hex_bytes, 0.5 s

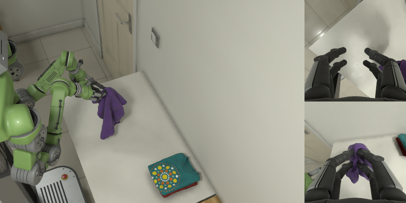R -193 1322 1063, 66 62 43, 44 15 -89, 0, tips 19 -7 148, 18 8 148, -18 6 147, -18 -9 148. L -319 1477 1229, 23 97 11, 94 -20 -27, 44, tips 18 30 146, 18 -30 147, -18 -30 147, -18 30 147. Base. Camera 1658, 4 79 61, 100 -5 0

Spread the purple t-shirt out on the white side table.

68D7D3A2F8007857D9FFF800800800800800800800800800800800800800800800800800800A63800800800800800800800800800800800800800800800
